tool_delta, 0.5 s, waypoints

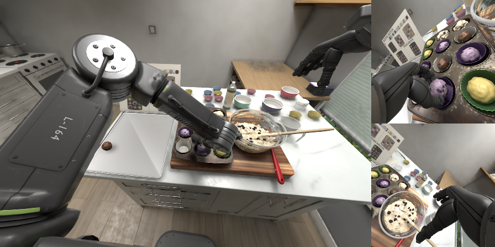R 319 146 310, 0 100 0, 11 0 99, 81, tips 13 -10 103, 18 89 104, 3 90 105, -11 90 102, -24 88 86. L 69 433 307, 0 100 0, 41 0 -91, 37, tips 13 -13 104, 21 -62 105, 5 -62 105, -9 -35 48, -18 -34 44. Base. Camera 1438, 0 70 71, 100 0 0

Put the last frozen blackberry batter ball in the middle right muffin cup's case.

R500500500500500500500 L500499505500500500485t500498500i499502500m500502499r500500500l500500500 B500500500
